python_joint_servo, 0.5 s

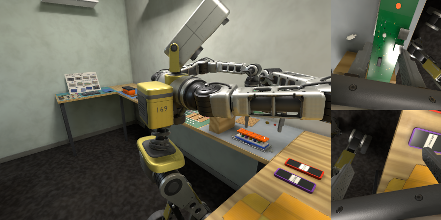R joints 106 64 -96 130 -79 92 -155, 327 -228 191, 0 -1 -100, 65 -76 1, 110. L joints 103 4 -98 74 -75 87 -8, 460 -39 192, -1 0 -100, -97 -22 1, 43. Torso joints 395. Base. Camera -287 -638 498, 37 87 -33, 92 -40 -4
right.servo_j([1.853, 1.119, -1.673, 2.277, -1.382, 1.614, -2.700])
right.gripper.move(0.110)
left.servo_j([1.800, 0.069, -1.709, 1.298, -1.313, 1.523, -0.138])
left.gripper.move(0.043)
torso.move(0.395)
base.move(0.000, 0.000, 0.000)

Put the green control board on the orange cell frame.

right.servo_j([1.853, 1.120, -1.673, 2.278, -1.381, 1.613, -2.701])
left.servo_j([1.624, -0.112, -1.805, 1.122, -1.421, 1.383, -0.140])
left.gripper.move(0.036)
